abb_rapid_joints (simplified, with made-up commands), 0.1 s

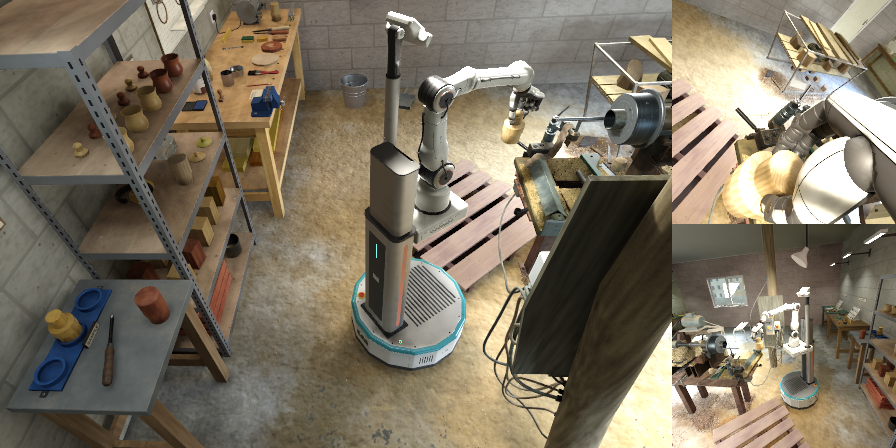R joints 3 -15 117 -1 47 -33, 550 26 355, 2 -1 -100, 98 18 2, 46, tips 21 32 176, 34 100 178, 8 98 178, -14 61 80, -31 59 73. Torso joints 574. Base. Camera -944 -914 1387, 34 60 -72, 84 -54 -5
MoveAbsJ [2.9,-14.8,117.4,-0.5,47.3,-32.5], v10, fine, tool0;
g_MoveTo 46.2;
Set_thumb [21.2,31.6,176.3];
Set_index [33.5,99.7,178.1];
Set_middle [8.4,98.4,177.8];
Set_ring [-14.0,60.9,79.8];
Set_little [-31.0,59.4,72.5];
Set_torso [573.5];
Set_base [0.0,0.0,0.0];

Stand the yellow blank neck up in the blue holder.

MoveAbsJ [3.0,-15.0,117.4,-0.5,47.5,-32.7], v100, fine, tool0;
g_MoveTo 31.4;
Set_thumb [22.8,60.1,168.6];
Set_index [31.7,85.4,174.8];
Set_middle [8.9,84.3,173.5];
Set_ring [-14.2,61.3,79.6];
Set_little [-30.4,59.4,72.5];
Set_base [-14.0,-2.5,-1.9];
